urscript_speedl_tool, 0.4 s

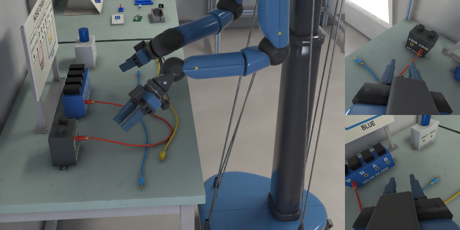R -186 810 1700, -75 57 35, 42 0 91, 40. L -170 811 1301, -71 57 -43, -52 0 86, 40. Base. Camera 914, -1 52 86, 100 2 0

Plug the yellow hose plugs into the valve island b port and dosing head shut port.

speedl(in_tool([-0.009, 0.278, 0.009, -0.76, -0.04, 0.51]), a=5) # right
rq_move(147) # right
speedl(in_tool([-0.063, -0.090, -0.078, 0.77, -0.03, -0.55]), a=5) # left
rq_move(148) # left
set_base([0.001, 0.000, 0.000])
